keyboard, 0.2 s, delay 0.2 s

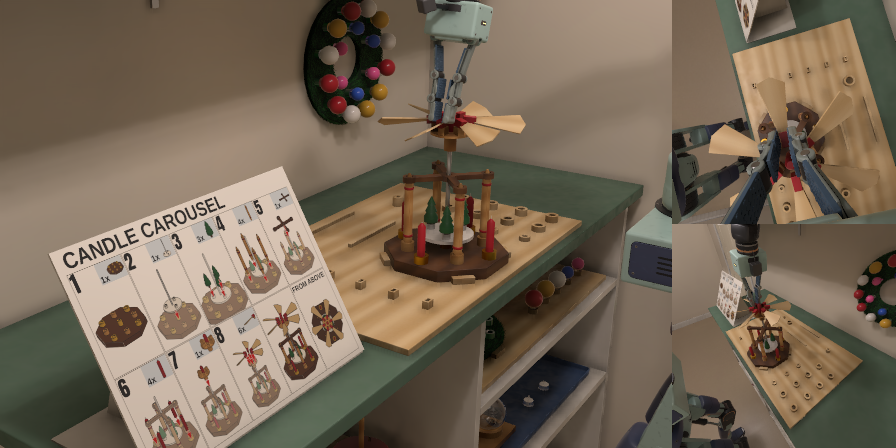R 182 353 1504, -15 97 -19, -80 -1 60, 14. Base. Camera 649, 0 35 94, 100 0 0

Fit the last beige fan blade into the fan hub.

> d3 r15 w5 i3 l2 z11
